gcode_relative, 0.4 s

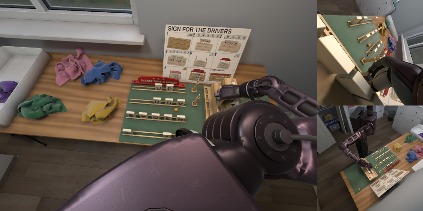R 195 -457 118, 21 -30 -93, 60 79 -12, 11, tips 12 28 105, 19 52 104, 3 52 102, -8 34 55, -18 33 50. Base. Head -32 64. Camera 101 -36 655, 37 -23 -90, -53 -85 0

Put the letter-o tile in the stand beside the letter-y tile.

G91 G1 X23.3 Y41.6 Z24.8 A2.4 B3.2 C13.4 S23.0
M100 (thumb) -0.1 -5.6 0.2
M100 (index) 0.0 1.7 0.1
M100 (middle) 1.5 2.1 2.2
